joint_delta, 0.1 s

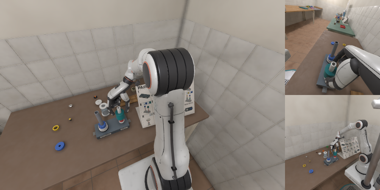R joints 8 18 108 12 92 -125, 475 83 140, -34 6 -94, 17 99 0, 39, tips 21 25 177, 22 110 178, 9 63 92, -14 58 82, -31 58 74. Torso joints 519. Base. Camera 16 124 737, 64 -28 -71, -40 -92 0

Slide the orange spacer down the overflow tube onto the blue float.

R500500500500500500504t500496500i500502500m500499510r500500506l501498504 B500500500
